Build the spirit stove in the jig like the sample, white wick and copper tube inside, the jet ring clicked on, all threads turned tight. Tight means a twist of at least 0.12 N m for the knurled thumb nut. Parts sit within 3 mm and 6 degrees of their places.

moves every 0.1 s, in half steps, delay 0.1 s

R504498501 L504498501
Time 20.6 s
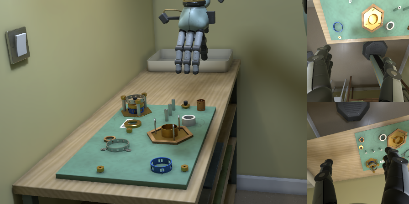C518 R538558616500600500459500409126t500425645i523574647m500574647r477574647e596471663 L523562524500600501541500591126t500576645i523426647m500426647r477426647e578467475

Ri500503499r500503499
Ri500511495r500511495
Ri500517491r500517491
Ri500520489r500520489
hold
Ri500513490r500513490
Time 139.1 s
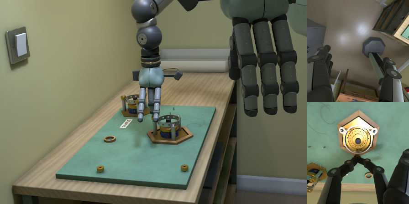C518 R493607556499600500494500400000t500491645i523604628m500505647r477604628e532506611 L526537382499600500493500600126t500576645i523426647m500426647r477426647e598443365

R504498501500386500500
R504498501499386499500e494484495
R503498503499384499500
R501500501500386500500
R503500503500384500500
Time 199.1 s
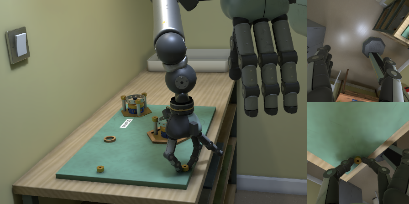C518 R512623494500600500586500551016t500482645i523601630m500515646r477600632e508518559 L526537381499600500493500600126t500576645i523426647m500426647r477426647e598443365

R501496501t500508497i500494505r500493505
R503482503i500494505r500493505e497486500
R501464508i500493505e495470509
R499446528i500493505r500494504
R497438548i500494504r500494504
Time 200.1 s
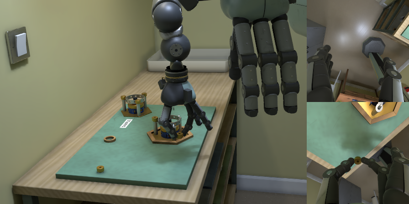C518 R510606514500600500586500551015t500483644i523584642m500515646r477585642e511505581 L526537382499600500493499600126t500576645i523426647m500426647r477426647e598443365

R493488598i500496502
R494496591e547488574
R495506578e542494558
R496516553501502501500e526504534
R499522528e509506511
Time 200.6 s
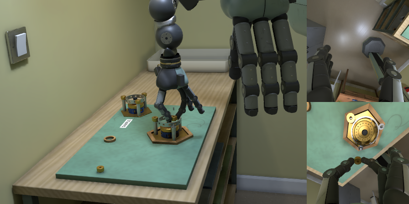C518 R507604538500600499586500550015t500483644i523580644m500515646r477585642e524501603 L526537382499600500493500600126t500576645i523426647m500426647r477426647e598442365

R501516508i500498500e500506500
hold
hold
hold
hold
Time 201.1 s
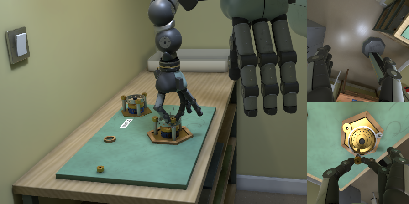C518 R507608542500600500587500550015t500483644i523578645m500515646r477585642e525502604 L526537381499600500493500600126t500576645i523426647m500426647r477426647e598443365

hold
R502502504
R503504505
R504506504
R504508501
R503508500
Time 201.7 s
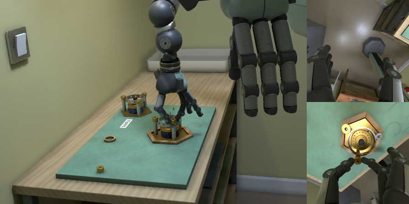C518 R507609542500600500587500550015t500483644i523578644m500515646r477585642e526503605 L526537382499600500493500600126t500576645i523426647m500426647r477426647e598443365

R500506500
R500504500
R501504501500504500500
R501500501500532500500
R501498501500564500500
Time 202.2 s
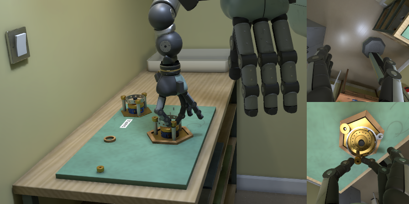C518 R507611542500600500589500546015t500483644i523578644m500515646r477585642e526504604 L526537382499600500493500600126t500576645i523426647m500426647r477426647e598443365

R503500500500578500500t500505499i500500501m500491497
R501498501500574500500t500504499i500502500m500492497r500502499
R501498501500546500500t500505499m500491497
Rm500492497r500502498
Ri500501499m500491497r500503498
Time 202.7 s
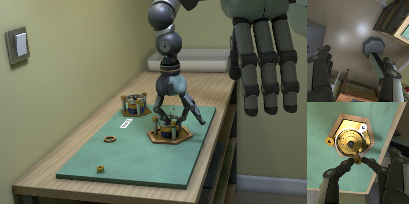C518 R507611542500600500600500493015t500482645i523580645m500516646r477587641e526507605 L526537382499600500493500600126t500576645i523426647m500426647r477426647e598443365

Rt500506498m500490496
R501500501t500505498i500499500m500492497r500503498
Rt500501499i500500501m500497499r500501500
Rt500499500m500501500r500499501
hold
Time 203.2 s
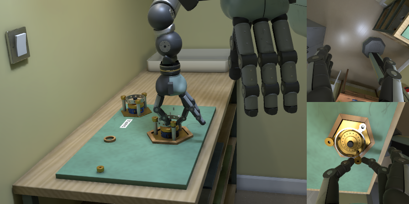C518 R507611542500600500600500493016t500483645i523580644m500516646r477587641e526507605 L526537382499600500493500600126t500576645i523426647m500426647r477426647e598443365

Rt500499500i500499500m500501500
Rt500498500
Rt500496500i500501499m500503500r500501499
Rt500495500
Rt500495501i500502499
Rt500495501r500499501
